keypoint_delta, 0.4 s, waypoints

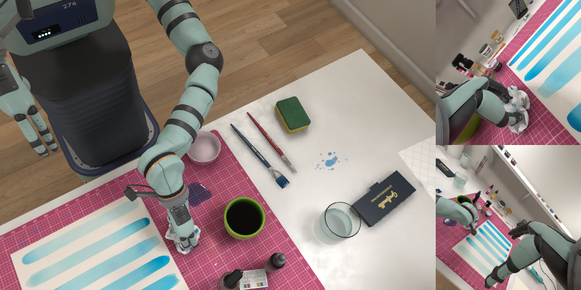R -256 489 280, 0 100 0, 52 0 -85, 81, tips 13 -10 103, 18 89 104, 3 90 105. L -38 813 185, 0 100 0, -52 0 85, 30, tips 13 -18 104, 18 -61 105, 4 -60 105. Camera 1579, 5 89 45, 100 -5 0

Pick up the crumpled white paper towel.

R500500500 L511501534497500504502500496t499503500i500498500m500498500
